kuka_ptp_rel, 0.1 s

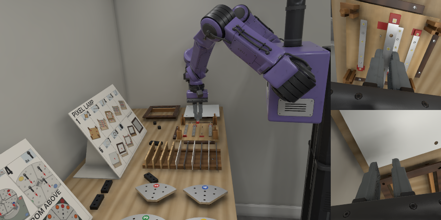R joints 143 19 0 94 -5 -58 18, 531 -341 130, 0 0 -100, 0 100 0, 23. L joints 134 -3 44 100 -24 -58 -1, 426 -22 105, 0 1 -100, 98 17 0, 13. Torso joints 777. Base. Camera 169 1060 531, 34 -88 -33, -94 -33 -8

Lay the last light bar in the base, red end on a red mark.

L: PTP_REL {A1 -1.54, A2 -1.62, A3 -0.76, A4 -0.90, A5 -0.84, A6 1.64, A7 0.10}
L: GRIP(0.0)
